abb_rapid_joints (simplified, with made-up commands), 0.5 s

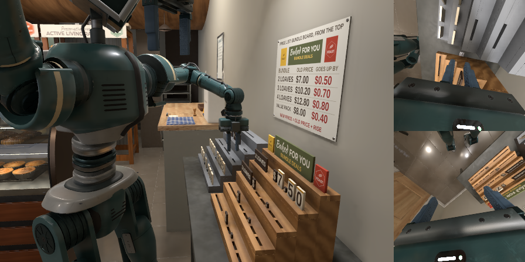R joints 144 29 -97 104 -39 98 -104, 301 -81 1343, 0 0 -100, 0 100 0, 110. L joints 56 100 -72 127 84 -74 -31, 288 415 999, 1 0 -100, 87 50 1, 22. Torso joints 492. Base. Camera 571 -542 1288, -41 89 -22, 91 42 0
T_ROB_R: MoveAbsJ [144.2,29.4,-97.0,104.2,-39.3,98.0,-104.4], v10, fine, tool0;
T_ROB_R: g_MoveTo 110.0;
T_ROB_L: MoveAbsJ [55.6,99.9,-72.0,127.3,84.5,-73.6,-31.0], v10, fine, tool0;
T_ROB_L: g_MoveTo 21.9;
Set_torso [492.5];
Set_base [0.0,0.0,0.0];

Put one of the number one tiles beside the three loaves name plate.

T_ROB_R: MoveAbsJ [144.3,29.3,-97.0,104.2,-39.3,98.0,-104.4], v10, fine, tool0;
T_ROB_L: MoveAbsJ [51.2,115.2,-83.7,121.7,88.8,-56.8,-52.5], v300, fine, tool0;
